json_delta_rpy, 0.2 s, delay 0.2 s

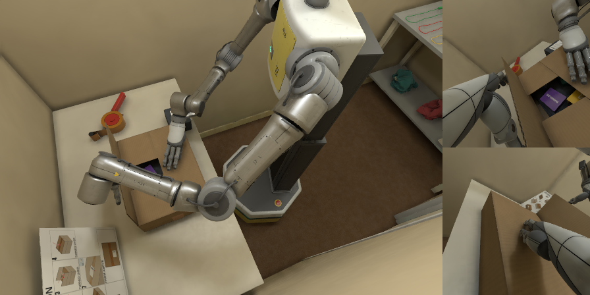R 497 109 868, 4 14 -99, 27 95 14, 37, tips 31 106 99, 29 155 104, 4 165 111, -19 156 106. L 711 298 1006, 0 0 -100, -36 93 0, 104, tips 6 39 114, 24 -142 111, 6 -143 112, -12 -143 108. Base. Camera 365 670 1886, -5 -49 -87, -100 6 2

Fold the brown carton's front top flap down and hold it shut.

{"right": {"grip": 0.49, "thumb": {"thumb_x": -1.1, "thumb_y": -2.8, "thumb_z": 2.5}, "middle": {"middle_x": 1.0, "middle_y": 0.4, "middle_z": -0.8}}, "left": {"position": {"x": -15.3, "y": -5.5, "z": -4.6}}}
